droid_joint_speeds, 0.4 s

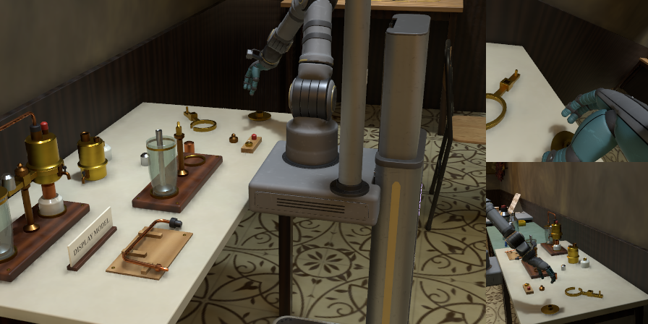R joints 90 25 30 108 26 15 -22, 342 -406 121, 28 16 -95, 49 -87 -1, 51, tips 13 8 104, 20 71 105, 6 71 105. Torso joints 519. Base. Camera -230 1491 733, 28 -87 -40, -96 -29 -3

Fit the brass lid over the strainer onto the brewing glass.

[-0.73, 0.29, -0.89, -0.22, -0.10, -0.25, 0.65, 0.37, 0.000, 0.000, 0.000, 0.000, 0.000, 0.000, 0.000, 0.000, 0.000, 0.000, 0.000, 0.000, 0.000]
